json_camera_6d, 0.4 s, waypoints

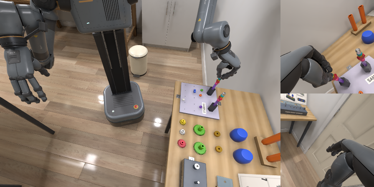R -349 -29 474, 2 58 81, 21 79 -57, 96, tips 17 -13 122, 29 106 123, 6 107 125, -18 107 121. L 392 -86 634, 2 57 82, -97 -20 17, 4, tips 17 -38 123, 24 -55 124, 6 -61 124, -13 -40 66. Base. Camera 639, -2 -58 -81
{"right": {"position": [-0.349, -0.029, 0.474], "rotation": [0.977, -0.183, 0.105, 0.210, 0.794, -0.571], "gripper": 0.096, "thumb": [0.017, -0.013, 0.122], "index": [0.029, 0.106, 0.123], "middle": [0.006, 0.107, 0.125], "ring": [-0.018, 0.107, 0.121]}, "left": {"position": [0.392, -0.086, 0.634], "rotation": [-0.260, 0.795, -0.547, -0.965, -0.201, 0.167], "gripper": 0.004, "thumb": [0.017, -0.038, 0.123], "index": [0.024, -0.055, 0.124], "middle": [0.006, -0.061, 0.124], "ring": [-0.013, -0.040, 0.066]}, "base": [0.000, 0.000, 0.000]}

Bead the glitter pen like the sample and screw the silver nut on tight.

{"right": {"position": [-0.348, -0.029, 0.473], "rotation": [0.978, -0.182, 0.106, 0.210, 0.793, -0.571], "gripper": 0.096, "thumb": [0.017, -0.013, 0.122], "index": [0.029, 0.106, 0.124], "middle": [0.006, 0.107, 0.125], "ring": [-0.018, 0.107, 0.121]}, "left": {"position": [0.391, -0.088, 0.637], "rotation": [-0.864, 0.422, -0.274, -0.503, -0.702, 0.504], "gripper": 0.000, "thumb": [0.018, -0.052, 0.118], "index": [0.024, -0.049, 0.122], "middle": [0.006, -0.053, 0.121], "ring": [-0.013, -0.040, 0.061]}, "base": [0.000, 0.000, 0.000]}
